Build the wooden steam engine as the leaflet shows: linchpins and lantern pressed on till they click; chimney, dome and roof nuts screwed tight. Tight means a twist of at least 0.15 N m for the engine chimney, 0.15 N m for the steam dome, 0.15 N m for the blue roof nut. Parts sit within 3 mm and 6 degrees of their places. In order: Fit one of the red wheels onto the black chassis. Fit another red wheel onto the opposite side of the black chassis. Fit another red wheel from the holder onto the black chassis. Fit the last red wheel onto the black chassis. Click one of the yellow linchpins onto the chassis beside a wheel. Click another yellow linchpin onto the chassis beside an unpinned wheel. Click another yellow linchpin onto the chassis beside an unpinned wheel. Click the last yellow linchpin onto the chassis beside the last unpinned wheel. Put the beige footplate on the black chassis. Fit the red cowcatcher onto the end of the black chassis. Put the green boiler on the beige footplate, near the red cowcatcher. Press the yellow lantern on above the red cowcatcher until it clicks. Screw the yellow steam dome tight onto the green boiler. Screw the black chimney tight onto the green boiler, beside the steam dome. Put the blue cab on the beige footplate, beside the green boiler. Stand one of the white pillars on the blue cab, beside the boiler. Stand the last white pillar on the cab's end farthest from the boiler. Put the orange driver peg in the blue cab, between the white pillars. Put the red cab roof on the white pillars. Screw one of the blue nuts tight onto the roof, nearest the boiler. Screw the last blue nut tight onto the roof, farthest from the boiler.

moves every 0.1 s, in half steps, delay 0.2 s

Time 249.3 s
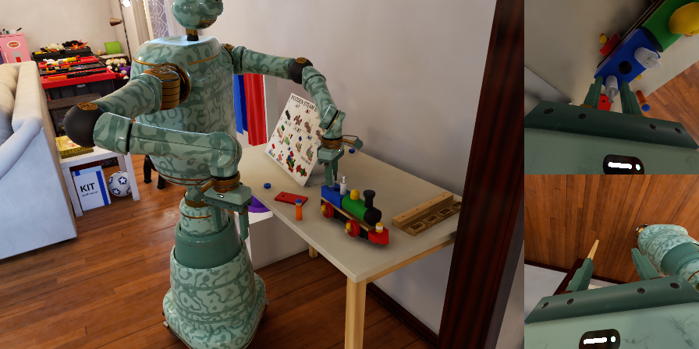C525 R470635454500600500415500552068e400560451 L544653548499600500448499415032e527570614

hold
R514504526500490500472 L500470500
R531510556502478499500 L498440501
R544514581502470499500 L498422505500504500500e509444513
R555516597502462499500 L493416508500512500500
R559518604502460499500 L480428522500534500500
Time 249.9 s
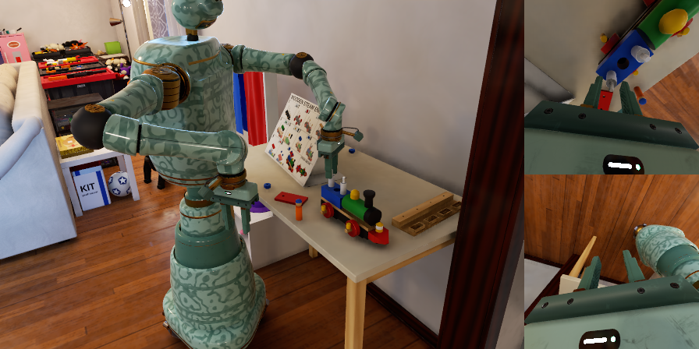C525 R475637462501600500410500543040e404561450 L544644548500600500447500415032e528566615

R560520606502458499500 L466444537501558502500
R559520604502460499500 L457458551501576502500
R560520606504460498500e613526518 L449468557501586502500
R559520604502460499500 L447476558503590501500
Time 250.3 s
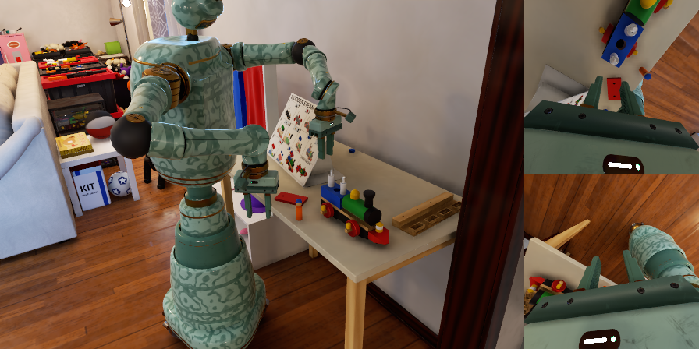C525 R488642485500600502401500512040e424567448 L539629554500600499423499437032e531555623

R560520602500462500500 L447478558503592501500
R561520603499462498500 L446480559501592502500
R559522604499462498500 L448482556501586502500
R557522601499464498500 L459486543503566501500
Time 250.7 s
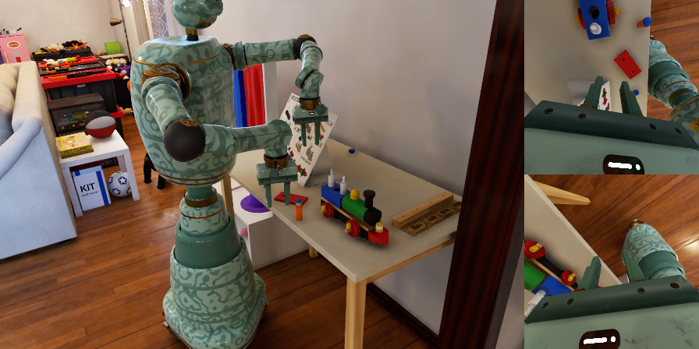C525 R502647508499600502402500482040e450573455 L527624567500600499400500500032e533554637

R554520596498466496500 L472490529503546501500
R543516575498474496500 L485496515501524502500
R530510550499482498500 L494500506501508502500
R515504524
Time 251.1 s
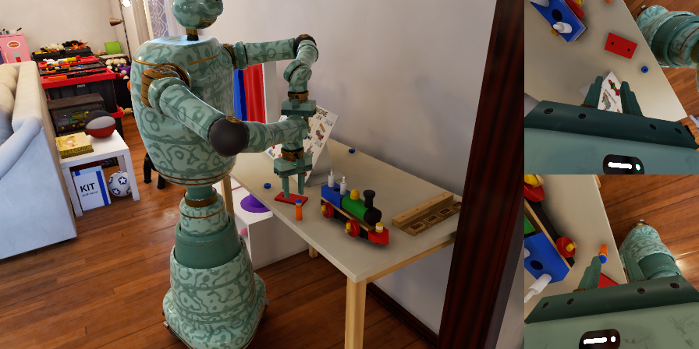C525 R514651530500600500410500457040e472578470 L520621575500600500410500543032e533554646

hold
hold
hold
hold
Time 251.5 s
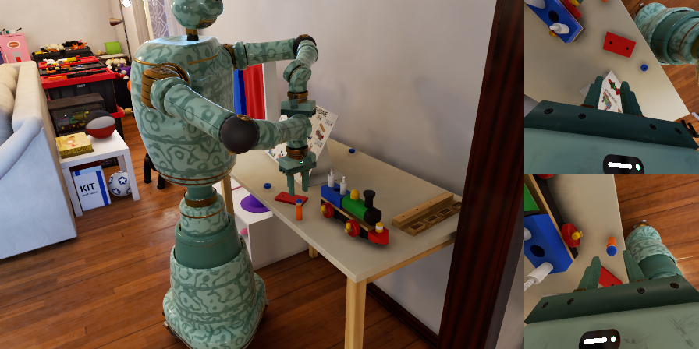C525 R517653535500600500412500452040e478579476 L520621575499600500411499545032e533554646

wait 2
R498516501
R499532503
R501534502
R500530500
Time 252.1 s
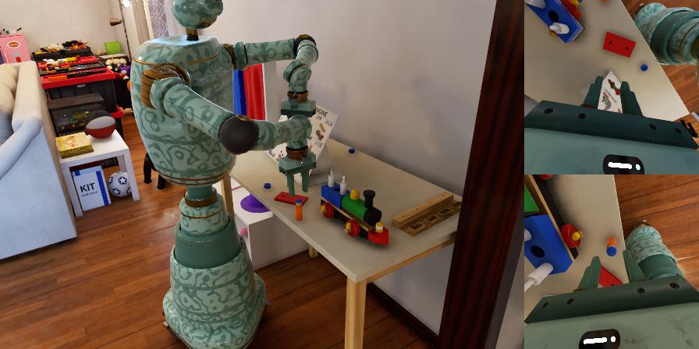C525 R517654535500600500412501452040e478580476 L520621575499600500410499544032e533554646

R499530498499498498500
R498530501
R498528501500500500500
R498524501
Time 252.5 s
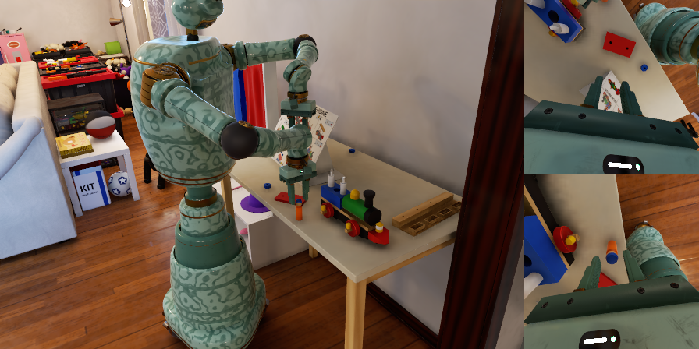C525 R517661535501600500412501452040e478584478 L520621575499600500410499545032e533554646

R500514500
R500504500
hold
R498498501500500500460
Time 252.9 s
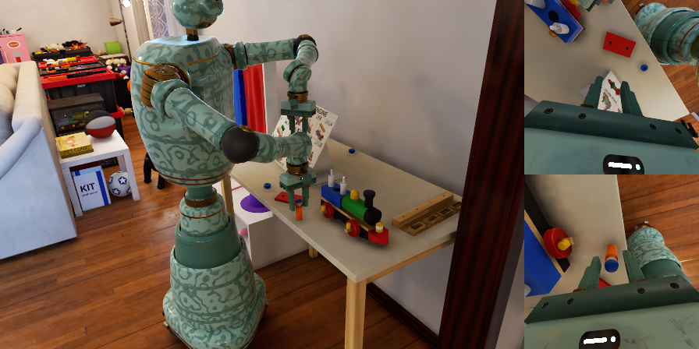C525 R517667535500600500412500452040e477587479 L520621575499600500410499545032e533554646

hold
hold
hold
hold
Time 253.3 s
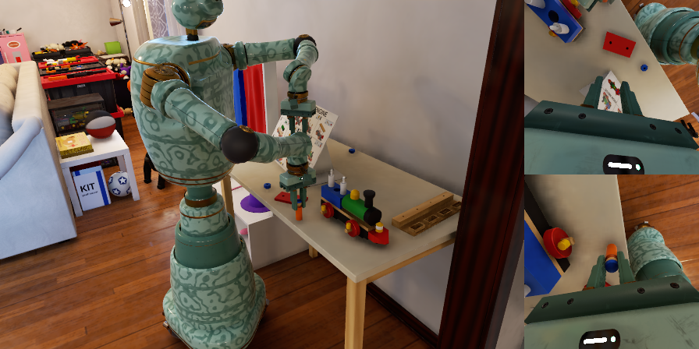C525 R517667535500600500412500452021e477587479 L520621575499600500410499545032e533554646

hold
R506472499500504500500
R515442499500510500500
R535424497503524501500
R558418498504538503500
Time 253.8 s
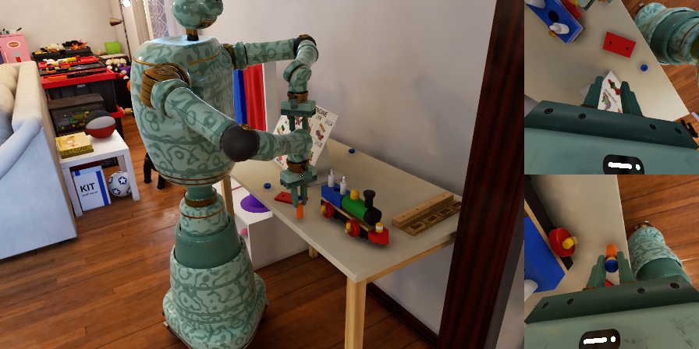C525 R518662535501600500411501454020e478585478 L520621575499600500410499544032e533555646

R576418502504546503500
R585426510503546501500
R581452524499538498500
R575478532496528497500
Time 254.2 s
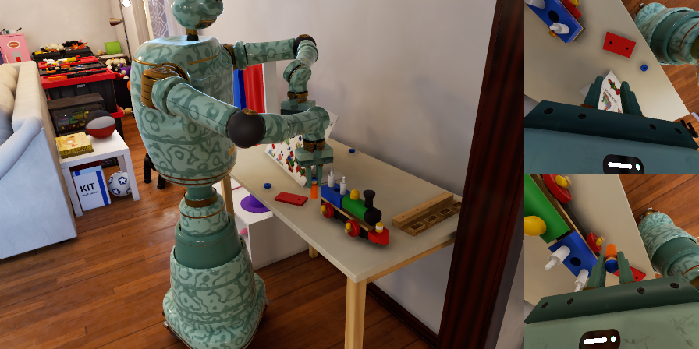C525 R532645535499600503402500482020e482577480 L520621575499600500410499544032e533554646

R563496532496518497500
R547504524496510497500
R526504511
R508502502499502498500
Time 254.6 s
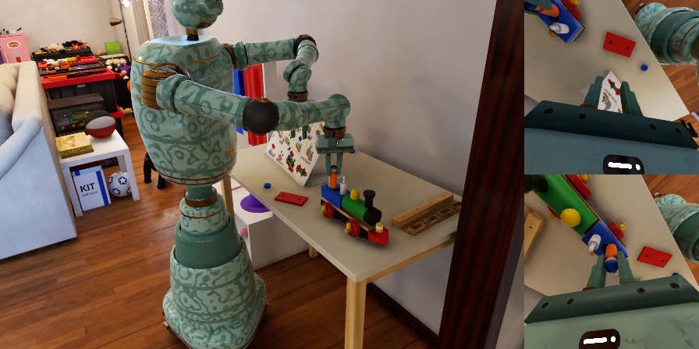C525 R547641541500600501400500501020e491574493 L520621576499600500410499544032e533554646

hold
hold
hold
hold
hold
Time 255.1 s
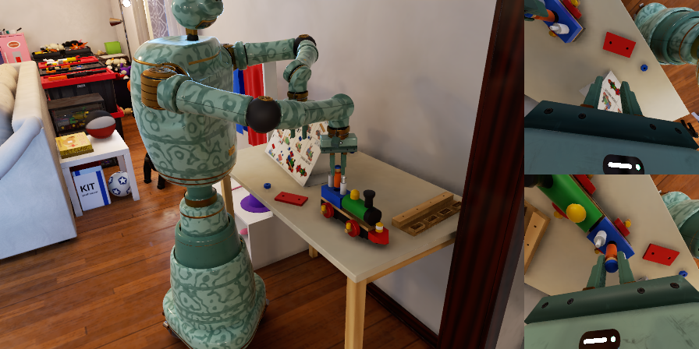C525 R549641542500600500400500503020e493574497 L520621575499600500410499545032e533554646

R498510501
R498520501
R498520501
R500514500
R500508500
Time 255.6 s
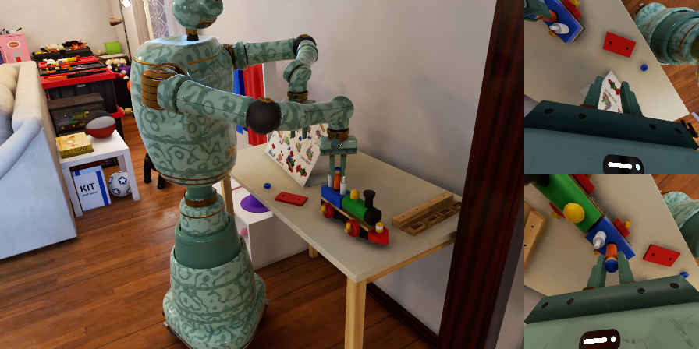C525 R549644542500600500400500502020e493576498 L520621575499600500410499544032e533554646

hold
hold
hold
R498522501
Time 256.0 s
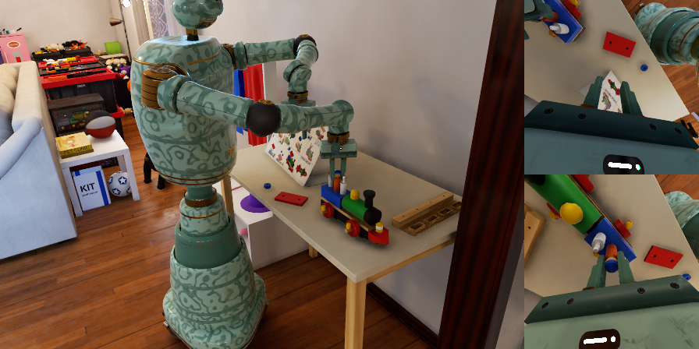C525 R549646542500600500400500502020e492577498 L520621575499600500410499544032e533554646

R498544501e494534510
R500540500
R500526500
hold
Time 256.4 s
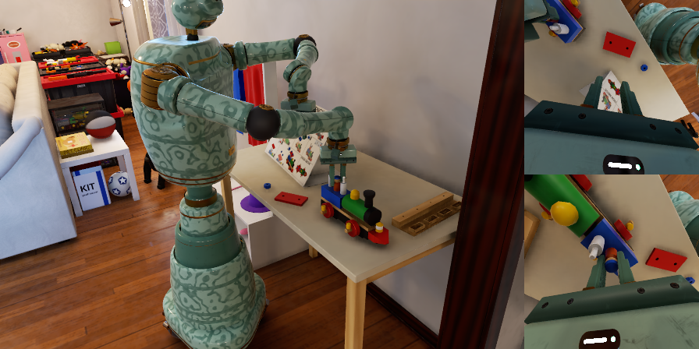C525 R549652542500600500400500503020e492580500 L520621575499600500410499544032e533554646

R498502501500498500514
hold
hold
hold
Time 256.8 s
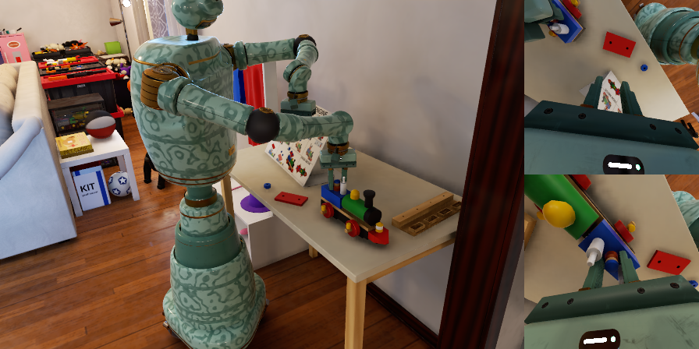C525 R549654542500600500400500502034e492583501 L520621575499600500410499544032e533554646

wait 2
R500470500
R497442499
R490434499
R480442497503500501500
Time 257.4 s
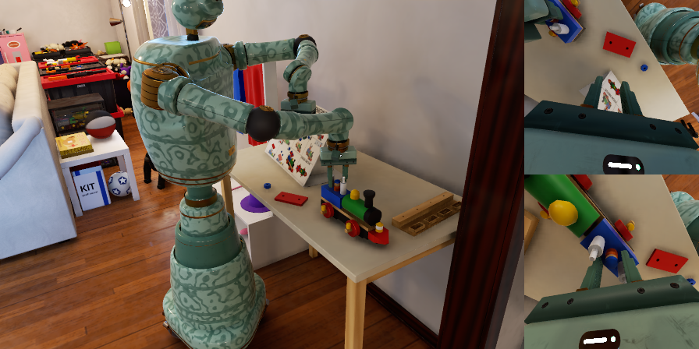C525 R549650542500600500400500502034e492581500 L520621575499600500410499545032e533555646

R465464490505496502500
R447490481505494502500
R432510467503490501500
R419524455503482501500 L497502499500504500540
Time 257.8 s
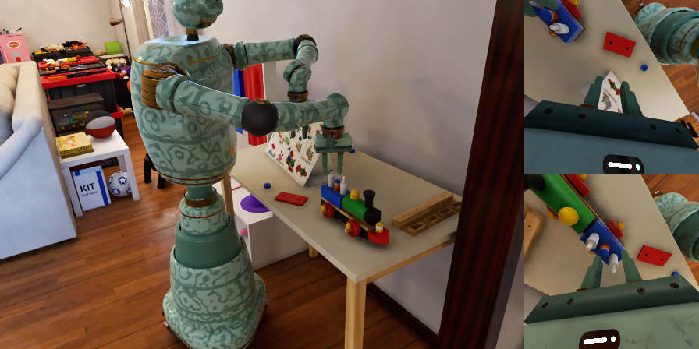C525 R543640541500600503400500500034e490575493 L520621576499600500410499544032e533554646

R409532450501474502500 L495520496500520500540
R401538447498468501500 L492542493500542500535
R400538450496466500500 L486564492500564500500
R404536454496466500500 L484578488499578498500
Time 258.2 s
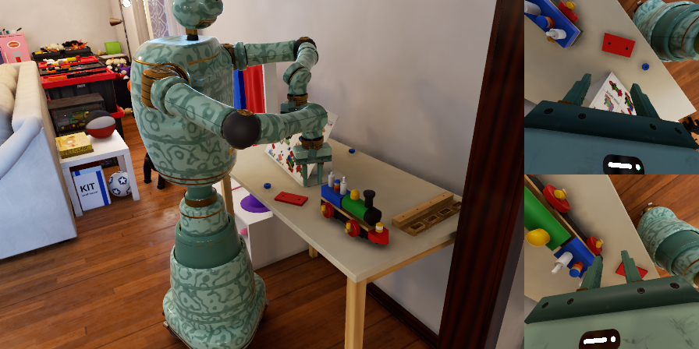C525 R525645531501600503401501484034e480576477 L519624575499600500416499554072e533556646

R424528464496472500500e449508462 L484586488499584498500
R448518476496480502500 L483588489500588500500
R474510489 L482588487500588500500
L483588486499586498500
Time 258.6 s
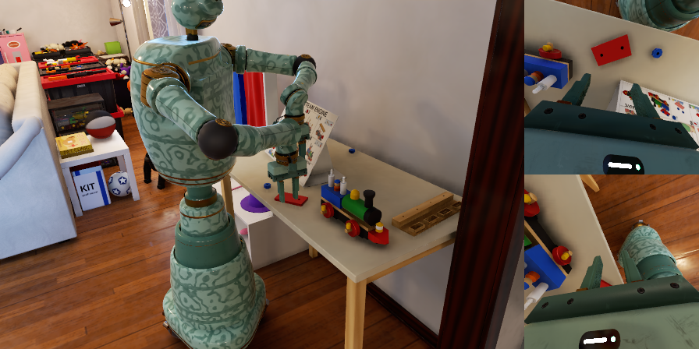C525 R507652522501600500407501462034e467578465 L516642572499600500462499592076e532572643

L484586488499584498500
L484580488498580501500
R498500501500498500500 L486562492498564501500
L491542496499542498500
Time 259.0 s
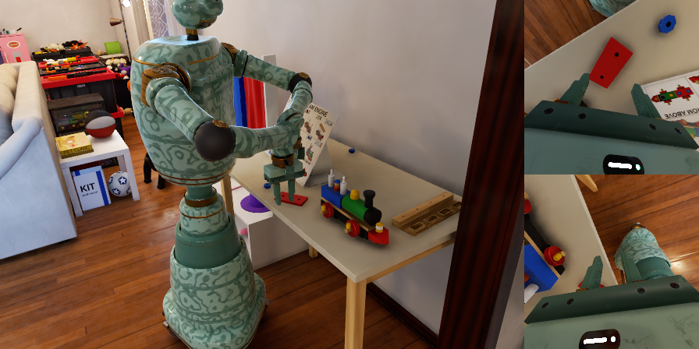C525 R505653521500600500408500460034e465578464 L512661569499600501526500597076e528588639

R500498500 L495520496499522498500
L499506498
hold
hold
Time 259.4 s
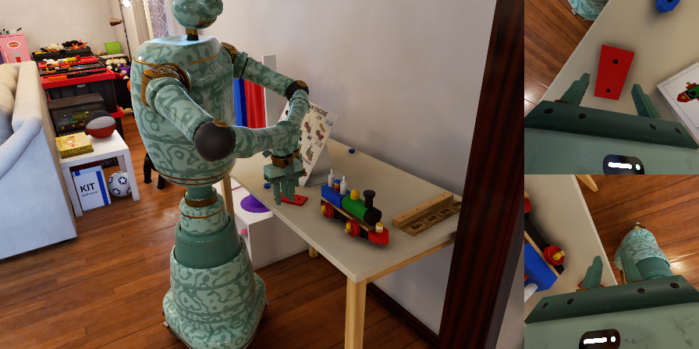C525 R505653521500600500409500459034e465578464 L510669568499600501552500586076e524595637

hold
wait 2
L500514500
L500528500
L498528501
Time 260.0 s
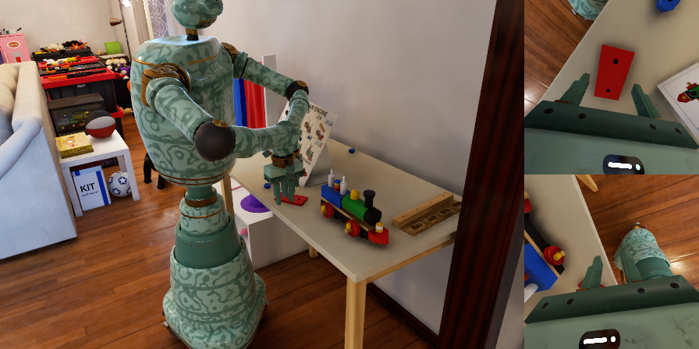C525 R505653521500600500409500459034e465578464 L510669568499600500551500586076e524595637

L498524501
L500522500
L500518500
L498512501
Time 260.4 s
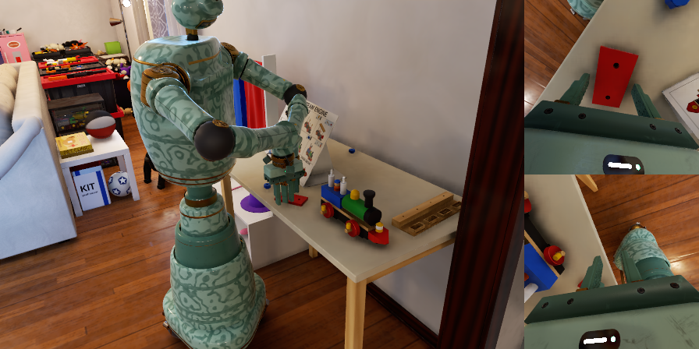C525 R505653521500600500409500459034e465578464 L510676568499600500551500586076e522599637

hold
hold
L500498500498500501460
L500498500498500501460
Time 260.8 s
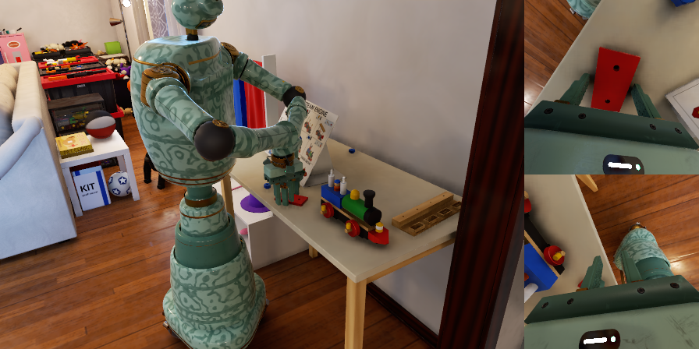C525 R505653521500600500409500459034e465578464 L510678568499600500551500586076e521600636

L500498500500500500460
L500500500500500500490
L500500500500500500490
L498500501500500500490
hold
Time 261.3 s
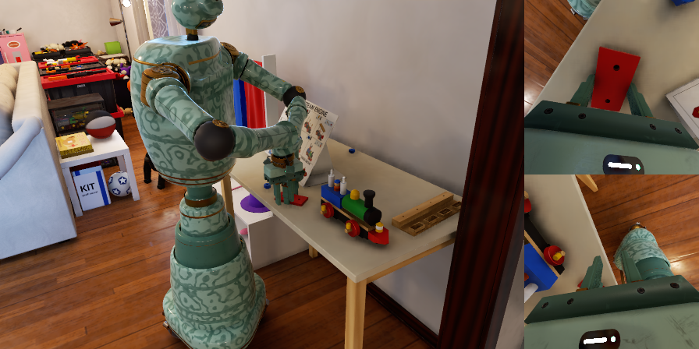C525 R505653521500600500409500459034e465578464 L510678568499600500551501586057e521600637

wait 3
R468500508 L503470496500502500500
R437500518 L508438489500506500500
R431500519 L516416475500516500500
R442498515 L527404458500524500500
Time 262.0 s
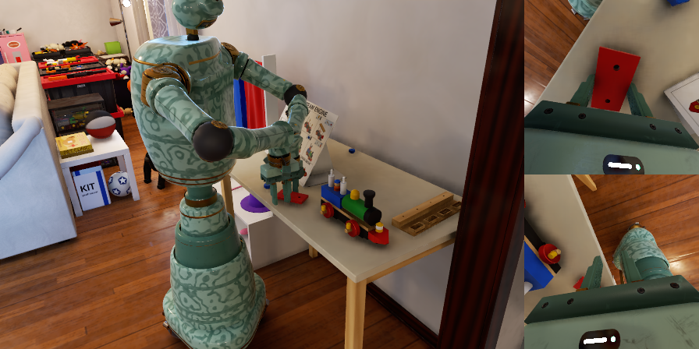C525 R500653522500600500409500459034e464578463 L511673567499600500552501585057e522599637

R466500509 L537400446500532500500
L543404438500536500500
L549412432500536500500
R500498500 L555422429499534498500
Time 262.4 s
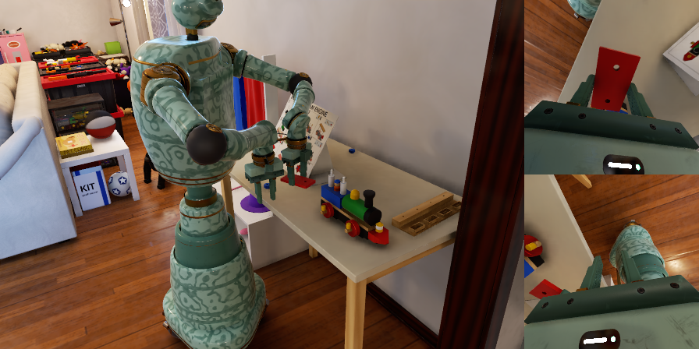C525 R491653525501600500409501459034e460579461 L518653558499600500569501573057e527587631

L565442431499530498500
L570462437500526500500
L564484454500520500500
L549498473499514498500
